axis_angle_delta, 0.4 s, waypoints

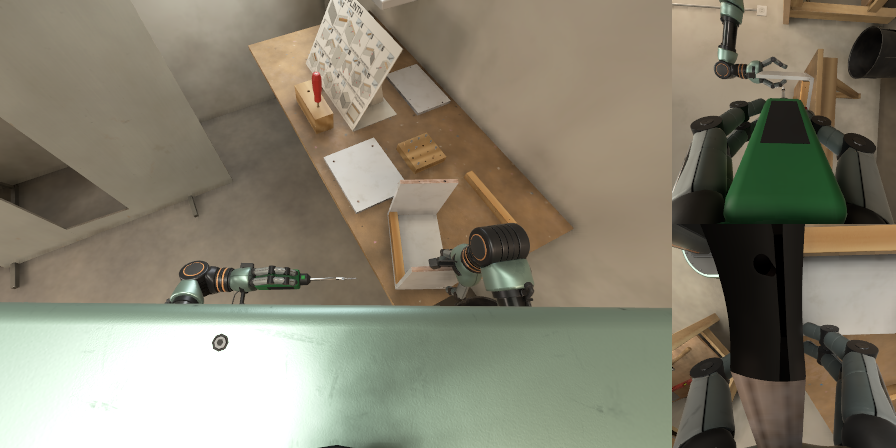R 288 -276 101, 1 0 -100, 100 5 1, 40, tips 0 -29 145, 12 28 146, -12 27 147. L 277 111 101, 0 -100 -1, 0 1 -100, 35, tips 0 26 145, 12 -26 146, -12 -26 146. Base. Camera 110 2 786, 43 0 -90, 1 -100 0

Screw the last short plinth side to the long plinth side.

right position: -0.2 0.0 -1.3; rotation: 0.04 0.98 -0.19 0.4; gripper: 4.0; thumb: 0.0 0.1 0.0; index: 0.0 0.1 0.0; middle: 0.0 0.0 0.0
left position: 0.0 0.0 0.1; rotation: 0.97 0.25 -0.01 0.2; gripper: 2.0; thumb: 0.0 -4.2 -2.3; index: 0.0 3.2 -1.2; middle: 0.0 3.7 -1.9
base: 0.0 0.0 0.0
